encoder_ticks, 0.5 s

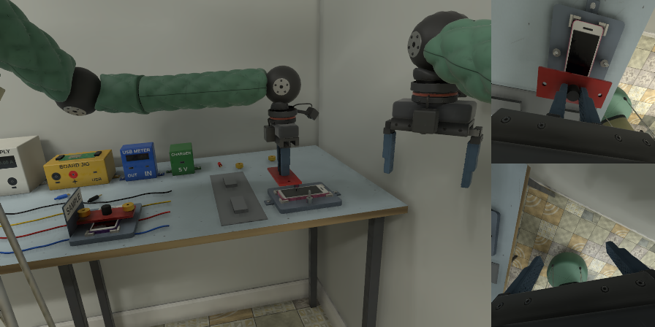R joints 32 39 -42 108 51 -104 45, 701 -239 920, 0 0 -100, 0 -100 0, 110. L joints 48 31 -66 95 54 -92 18, 749 94 848, -1 0 -100, -62 -79 0, 21. Torso joints 835. Base. Camera 113 -374 1131, 69 65 -32, 67 -74 -6
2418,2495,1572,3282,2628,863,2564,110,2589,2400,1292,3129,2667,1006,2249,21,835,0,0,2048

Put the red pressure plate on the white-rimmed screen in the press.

2417,2495,1572,3283,2628,863,2565,110,2603,2341,1286,3045,2652,1025,2236,0,836,0,0,2048
